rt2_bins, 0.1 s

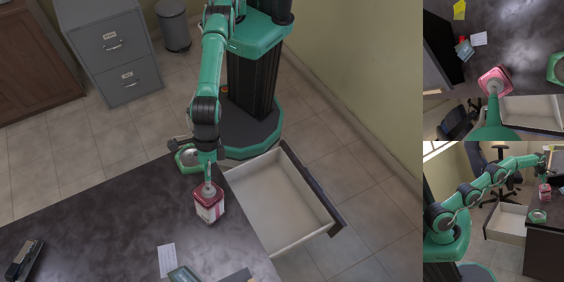R 636 465 876, 34 28 -90, -44 -80 -41, 0. Camera 804 737 1670, -32 -43 -84, -71 70 -8

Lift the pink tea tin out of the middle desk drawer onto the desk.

0 127 128 126 128 128 128 255
